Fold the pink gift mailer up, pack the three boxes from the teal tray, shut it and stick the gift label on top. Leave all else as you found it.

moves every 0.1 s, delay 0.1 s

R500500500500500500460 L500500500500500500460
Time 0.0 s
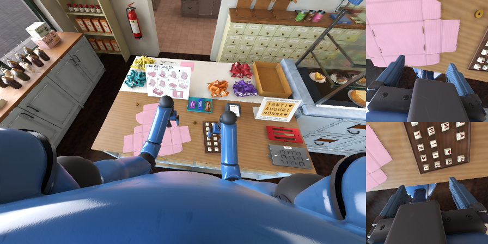C561 R557687325500600500600500493094e556651249 L479686349500600500600500493094e456647275

R499504515500500501460 L497503513500500499460
R498509537500500502460 L491508535499501497460
R497512552500499503500 L486510549499501496500
R497512558500499503464 L482510552500500496466
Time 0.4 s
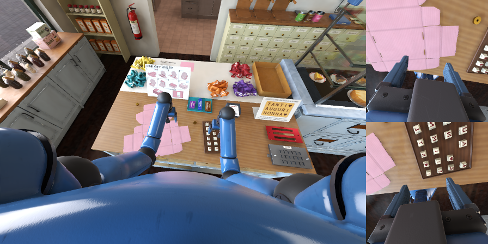C561 R556690340497600500600503494067e556649262 L475689362504600499600496492064e456643286

R497508558501500503500 L478508550501500495500
R497504556501500503500 L474505547501499495500
R498500555501501504500 L480501532501499497500
R498496555502501504500 L491499513
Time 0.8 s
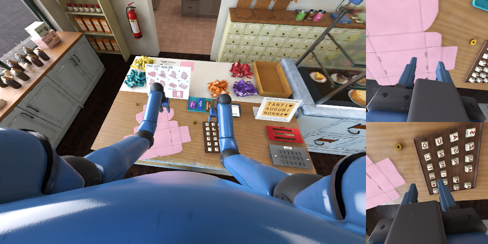C561 R555693364492600499599508494046e557640284 L466692380510599498599490493045e453634301

R499495540502501503500
R500497517
R500499503
hold
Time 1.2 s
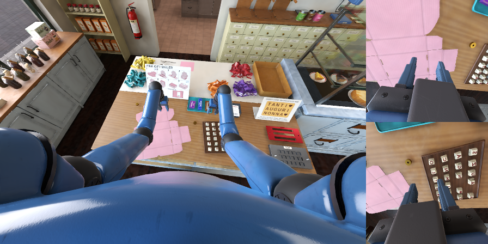C561 R554692375490599501599511493046e557634294 L465692381510600499599490493045e453634302

hold
hold
B500501501
B500509510
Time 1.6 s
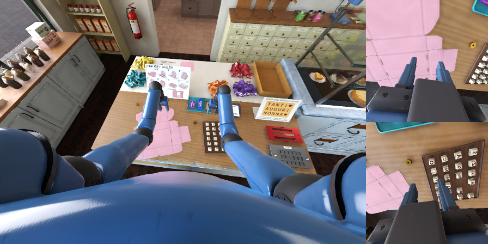C561 R554692375490599501599510493046e557634294 L465692381510600499599490493045e453634302

B500523524
L496500500500500499500 B500536537
B500545546
B499549550
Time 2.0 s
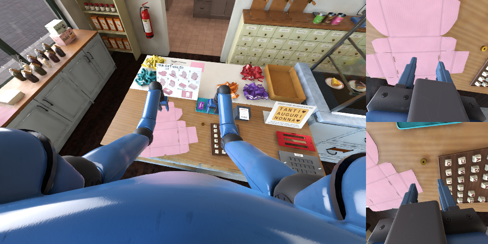C561 R553692375489599501599511493046e555634294 L464692381509600499599491493045e450634302

B499547549
B499539542
B500528530
B500513515
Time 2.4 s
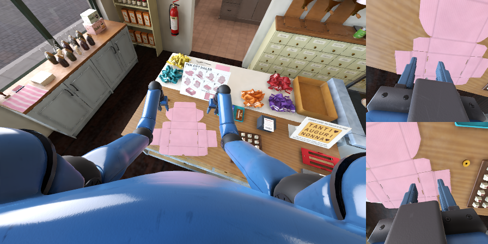C561 R556692375491600501599509493046e561634294 L467692381511599499599489493045e456634301

hold
hold
hold
hold
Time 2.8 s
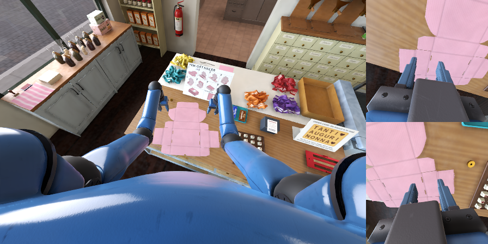C561 R553692375489599501599511493046e555634294 L465692381510600499599490493045e451634302

hold
hold
hold
hold
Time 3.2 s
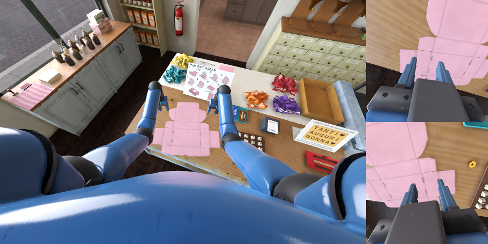C561 R555692375490599501599510493046e559634294 L466692381511599499599489493045e454634302

hold
hold
R499502500 L499502500
R498506500e500507500 L498507500e500507500
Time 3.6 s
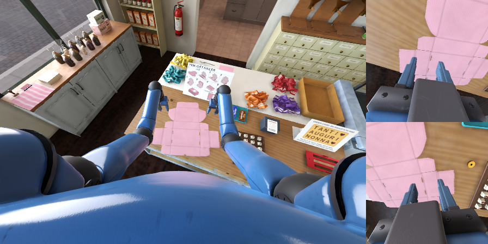C561 R554692375489599501599511493046e557634294 L465692381510599499599490493045e452634302

R498513500e500515500 L498514500e500515500
R500519500e500520500 L500519499e500520500
R501524500e500520500 L501523500e500520500
R501525500e500520500 L501525500e500520500
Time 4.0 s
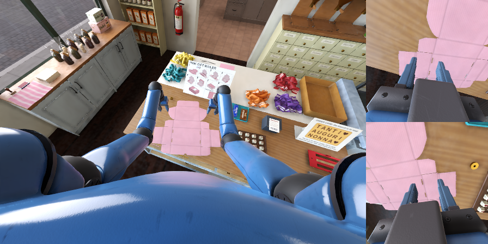C561 R554693375490599501599510493046e558634294 L465693381510599499599490493045e453634302

R501522500e500520500 L501522500e500520500
R500519499e500520500 L500519500e500520500
R499518499e500520500 L499518500e500520500
R499519500e500520500 L499519500e500520500
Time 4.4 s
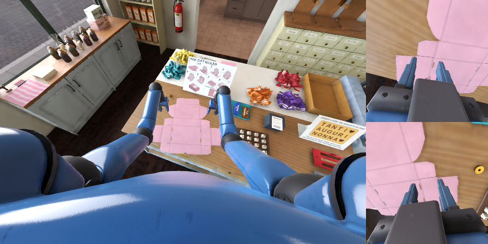C561 R554694375490599501599510493046e558634294 L465694381510599499599490493045e453634302

R500520500e500520500 L500520500e500520500
R501520500e500520500 L501519500e500520500
R501520500e500520500 L501519500e500520500
R500520500e500520500 L500520499e500520500
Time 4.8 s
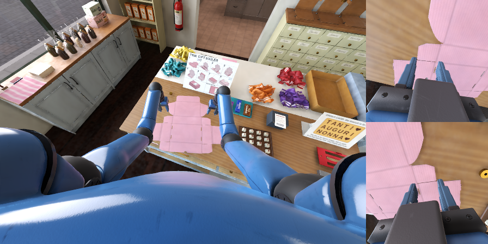C561 R554694375490599501599510493046e558634294 L465694381510599499599490493045e453634302

R499518499e500520500 L499519499e500520500
R499518499e500520500 L499518500e500520500
R500517500e500520500 L500517500e500520500
R500513500e500520500 L500513500e500520500
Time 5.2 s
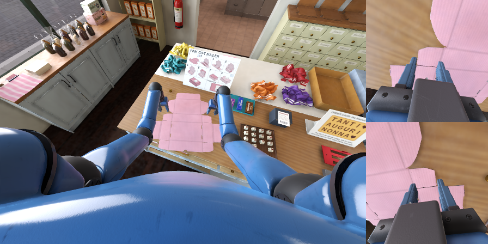C561 R554693375490599501599510493046e558634294 L465693381510599499599490493045e453634302

R500507500e500513500 L500507500e500513500
hold
hold
hold
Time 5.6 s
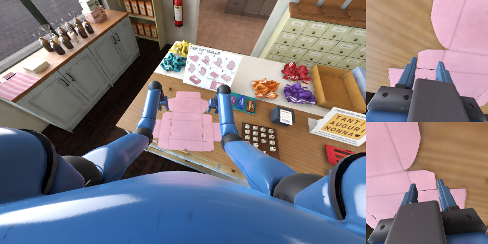C561 R554692375490599501599510493046e557634294 L465692381510599499599490493045e453634302

hold
hold
R502515501500499499500 L499515499500499501500
R504528502500499498500 L498529498
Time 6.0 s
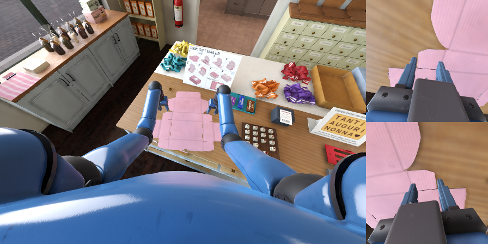C561 R555694375490600501599510493046e557634295 L465694381510600499599490494045e453634302

R502528502499499499500 L499529499500500501500
R499521501 L500522500
R498514501 L502515500
R497509500 L503509499
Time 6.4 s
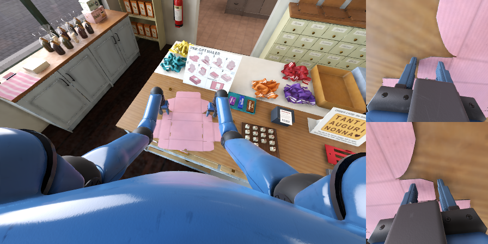C561 R555705376491600500599509494046e557632297 L465705381509600499599491494045e453633302

R496504500 L504504499
R496502499 L504502499
R496502500500500500500 L505502499
R495502500 L506502499
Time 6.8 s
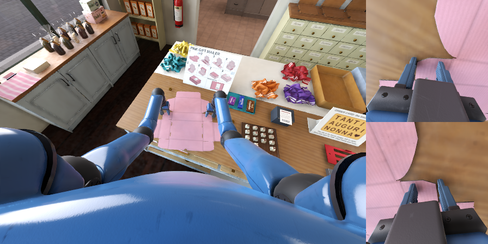C561 R553705376492600500600508494046e557632298 L467705381508600500599492494046e454633303

R495502500 L506502499
R496501500
R496498500500500503500 L503499499500500497500
R496495500500499505500 L503495499500500494500
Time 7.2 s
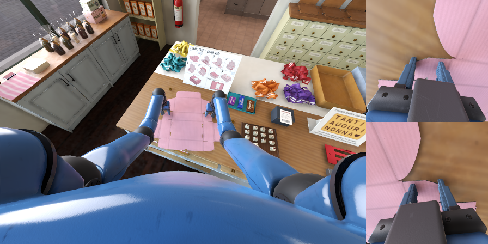C561 R553705376492600500599508494047e557632297 L467705381508600500599492494046e454633303

R496490500501499507500 L504490500500500492500
R496486499501500509500 L504486499499500491500
R495484499500500512500 L506484499499500489500
R493483500501500514500 L507483499499500487500
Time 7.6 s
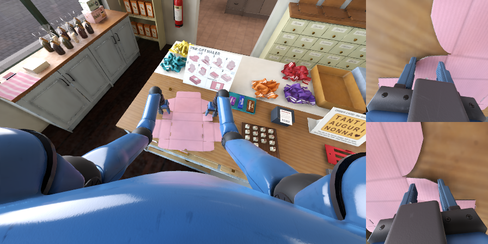C561 R552700376480598501598520495047e559633296 L468700381520598499598480494046e451634302

R491482501501500514500 L509483499499500486500
R489483501501500515500 L511483499499500485500
R487485501501500515500 L513485499499500485500
R486488500500500515500 L514488499499500485500
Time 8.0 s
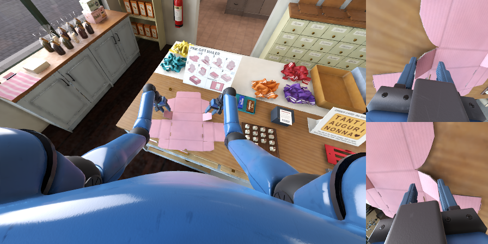C561 R549692377461592503592539495047e562633296 L470692381539592498592461495046e448634303

R487492500500500513500 L513492499499501486500
R490496500500499512500 L510495499499501488500
R499496500500499510500 L502496500499500490500
R508497499500500509500 L492497500499500491500
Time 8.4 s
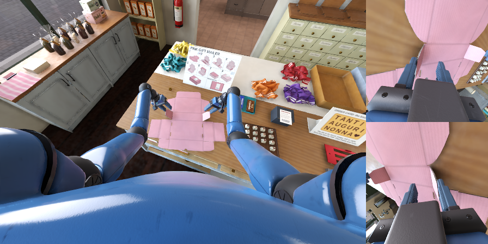C561 R547688377447585503584553495046e565632297 L473688381553584497584447495045e446633303

R516504499501500507500 L483504501499500493500
R521513498501500505500 L479513501500500495500
R518522498500500503500 L482522500
R513525499 L487526500
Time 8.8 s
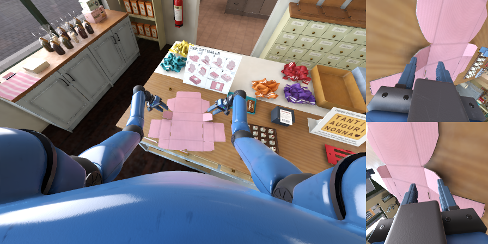C561 R554693376440580503580560496046e570629299 L465694381560580496580440495045e441631305

R505523500 L495523500
R499516501 L501516501500500499500
R493508500500500503500 L507508499500500496500
R490500500501500508500 L510499499500500493500
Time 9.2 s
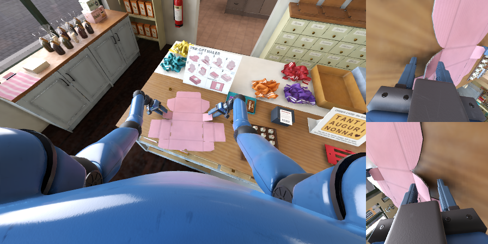C561 R554701376437578503577563496046e572626302 L466701381563577496577437495045e440628309

R489496500501500510500 L511497499499500491500
R490494501501501509500 L511494500499500490500
R490492502500501504500 L510491500500500496500
R490491500499500497500 L509491499501499504500
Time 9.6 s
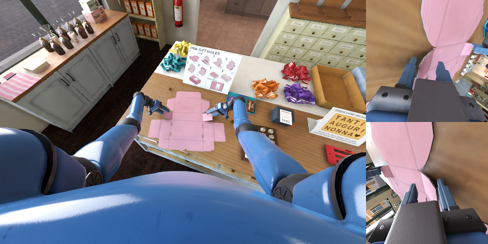C561 R550699376430571504571570495046e572625302 L470698380570571496571430496045e439627309

R492491499500499492500 L507491498501500508500
R495493498500500490500 L505493498501500509500
R497496500 L503496500500500506500
R499499501500500498500
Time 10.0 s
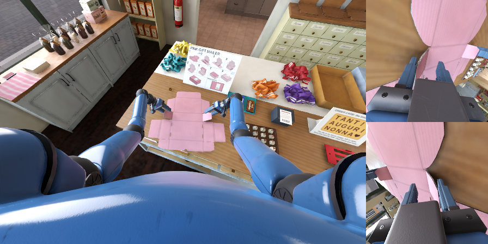C561 R548696376438579504578562495046e568630298 L472696381562579497578438495045e443632305

hold
R500500500500500500460 L500501500500500500460
R500499499500500500460 L500500499500500500460
R500499499500500500460 L500499499500500500460
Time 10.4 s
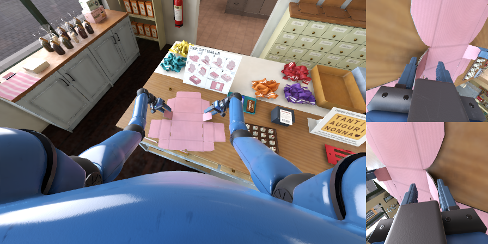C561 R548696376439579504579561495037e568630298 L472696380562579496579438496045e443631305

R500500499500500500463
R500500500 L500500500500500500462
L500500500
hold
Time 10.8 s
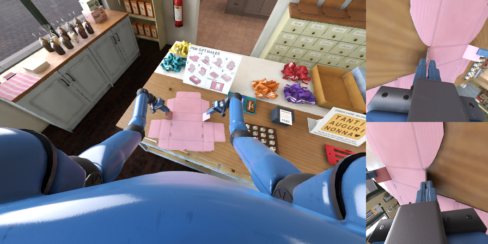C561 R548696376439579504579561495002e568630298 L472696380562579496579438496002e443631305

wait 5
R499500500 L500500499
hold
hold
R499500500
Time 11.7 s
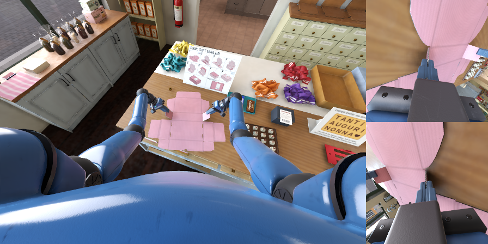C561 R548696376439579504579561495002e568630298 L472696380561579496579438496002e443631305

hold
R499499499501500501500 L500500499501500500500
R499498498505500502500 L499499498505500498500
R500497496510499504500 L499497496509501495500
R501495493515498506500 L498496494514502493500
R502494491518495507500 L497495491517505492500
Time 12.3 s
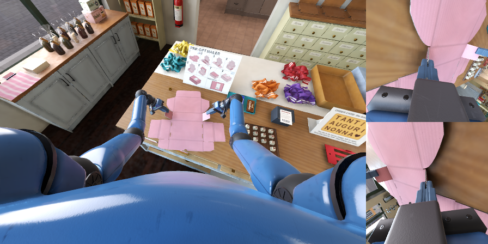C561 R548695375436576511576564503002e568636290 L471695379565576503575435489002e442637297

R501494488515487504500 L497494487515512494500
R502495485511479500500 L497495485512521499500
R502497484510474496500 L497497484510527503500
R503500484510471493500 L496500484510529506500
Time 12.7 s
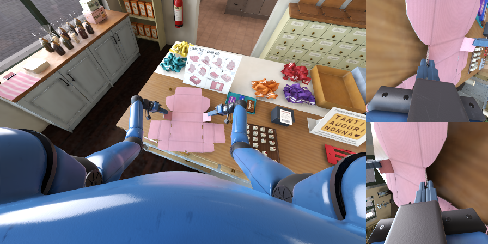C561 R549692370430570512570565531005e569638287 L470692374571570505566436462005e441639294

R504501484511470491500 L494502485512530508500
R506503486514471489500 L492503487515530509500
R507505489518470489500 L491505490519530508500
R508507493521469489500 L491507494523532508500
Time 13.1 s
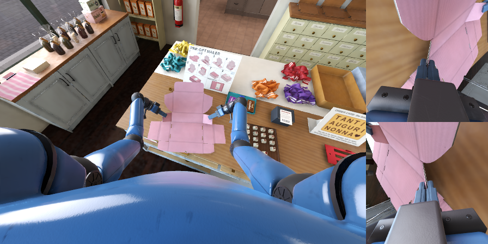C561 R550693363436577498555548569006e568638288 L468693368563577490546452426006e442638295

R509508500525467490500 L491508501527533507500
R509509504528467491500 L492508505529533506500
R507507505531469491500 L494506506532531505500
R505505504532473492500 L496504505533528504500
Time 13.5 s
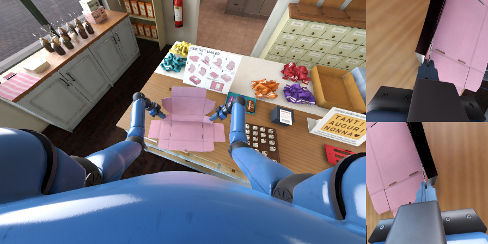C561 R552695363445583500514509599003e566640284 L466695367555583494503490400003e443641291

R503503503533476492500 L498502503534524504500
R502501501534479491500 L499500502535522504500
R500500499534480491500 L500499499534521505500
R499499498533480491500 L500499497533520505500
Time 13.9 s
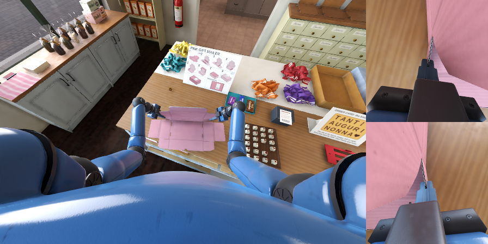C561 R552694363449583523477461589002e562646270 L466695368553583517466539414002e445647276

R498499495532480490500 L501498494532520505500
R497499493530481490500 L502498492531519507500
R497499492527483490500 L503499491528517507500
R497500492523486490500 L503500492524515507500
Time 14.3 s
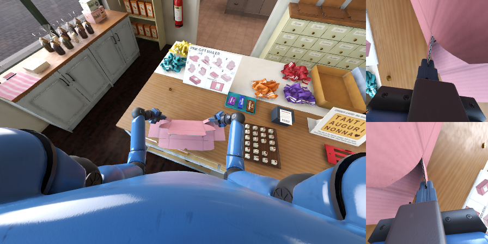C561 R550693360452575546448433553003e559650253 L468693365552575541442567453003e447651259

R498500494517491493500 L502501493518511505500
R499501496512494496500 L501501495512507503500
R500502498507496497500 L500502498507504502500
R501503501 L500503501
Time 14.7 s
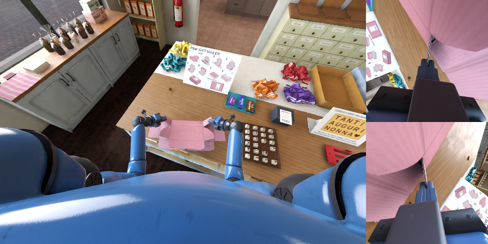C561 R549693358453567557437429531004e557651247 L469693362553567551434571476004e448651253

R502503501502499499500
R502503502 L500503502
hold
R502503503 L500503503
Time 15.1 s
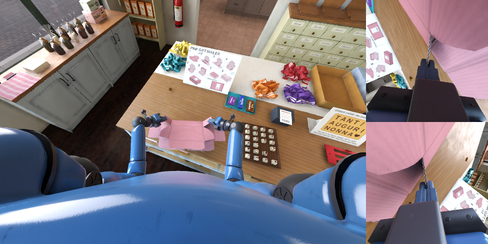C561 R549693358452567557437429531004e557651248 L469693363553567551434571476005e448651254

R503503504
R503503504 L501503504
R503503505 L501503505
R503503505 L501503505
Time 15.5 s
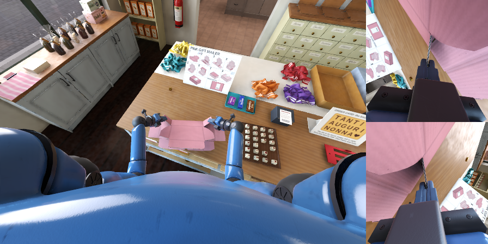C561 R549693359452567557437429531005e558651249 L469693363553567551433571476005e448651255

R503503505 L501503505
R502503504 L500503504502501500500
R503503505 L500503505
R503503506 L501503505
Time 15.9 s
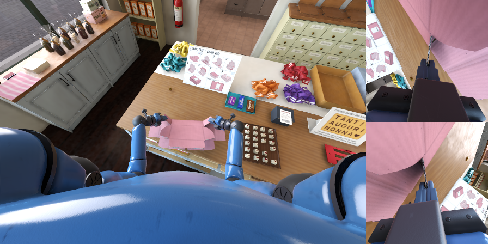C561 R550693360452567557437429531005e558651250 L469693364554567551434571476005e448651255

R503502506 L501503505
R502502504 L500503504
R502503504 L500503504
R503503505 L500503505
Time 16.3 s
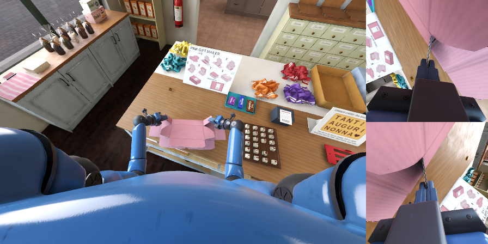C561 R550693361453567557437429531005e558651251 L470693365554567551434571476005e447651256

R503503505 L501503505
R502503505 L501503505
R502503504 L500503504
R502503504 L500503504
